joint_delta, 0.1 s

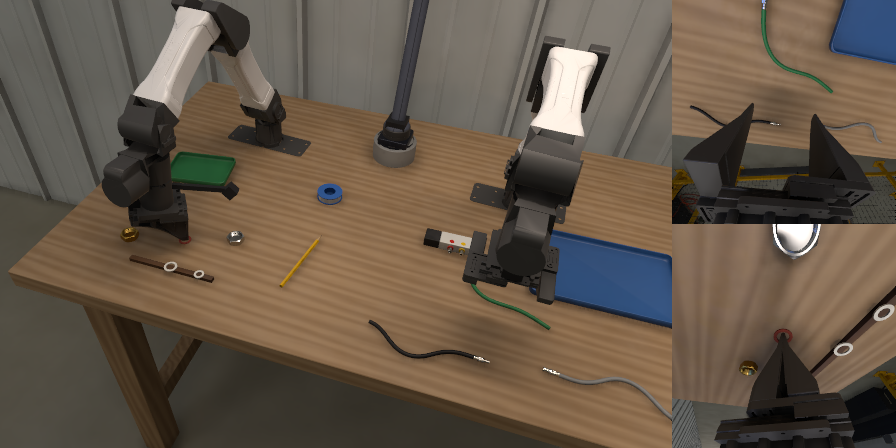R joints -1 30 91 55 94 49, 440 -290 813, 7 -8 -99, 78 63 0, 0. L joints 0 26 74 81 90 2, 397 296 913, -3 0 -100, -3 100 0, 75. Camera 1046 244 1541, -69 -26 -67, -37 93 3

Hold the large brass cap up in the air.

R479538448549458483500
